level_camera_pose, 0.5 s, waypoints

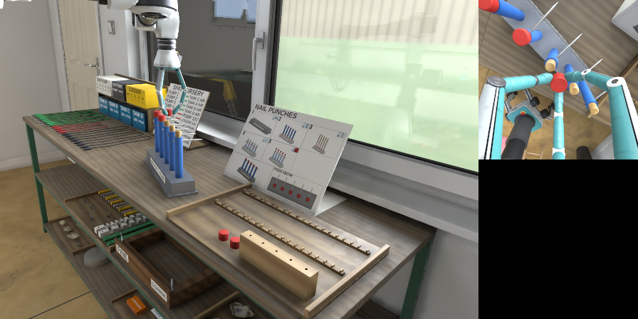R -233 260 1174, -1 100 -1, 68 0 -73, 20, tips 0 -16 198, 15 9 198, -14 9 199. Base. Camera 509, 1 34 94, 100 -4 0
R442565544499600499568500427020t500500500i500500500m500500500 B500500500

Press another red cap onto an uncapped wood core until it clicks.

R439568548500600500568500427006t500522492i470482485m531482485
